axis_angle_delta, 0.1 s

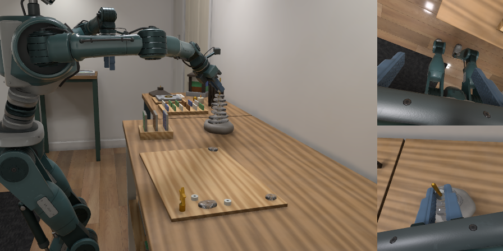R 701 -100 177, 69 12 -71, 18 -98 0, 15. L 309 170 250, 0 0 -100, 0 -100 0, 110. Base. Camera 19 -1359 387, 39 89 -25, 92 -39 2

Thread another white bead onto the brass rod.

right position: 0.0 0.0 -1.0; rotation: 0.89 -0.45 -0.03 0.1; gripper: 0.0
left position: 0.0 0.0 0.0
base: 0.0 0.0 0.0
